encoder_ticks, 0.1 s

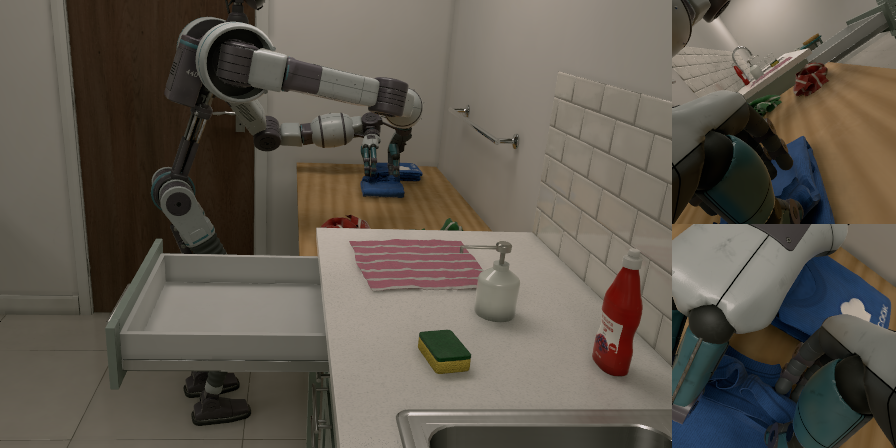R joints 99 14 -99 71 87 -61 -13, 758 80 864, -13 -35 -93, 33 87 -37, 35, tips 21 30 153, 30 86 155, 6 86 155. L joints 53 26 -27 78 98 -96 -83, 657 116 866, -13 -39 -91, 31 86 -42, 35, tips 21 -30 153, 30 -86 155, 6 -85 155. Torso joints 508. Base. Camera -419 -2109 1503, 37 87 -33, 93 -38 5
3170,2208,921,2851,3040,1356,1903,35,21,30,153,30,86,155,6,86,155,2650,2347,1746,2935,3164,953,1108,35,21,-30,153,30,-86,155,6,-85,155,508,0,0,2048

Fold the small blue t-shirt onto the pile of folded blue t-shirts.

3155,2255,941,2903,3031,1421,1902,35,21,30,153,30,86,155,6,86,155,2660,2356,1723,2971,3117,964,1139,35,21,-30,153,30,-86,155,6,-86,155,508,0,0,2048
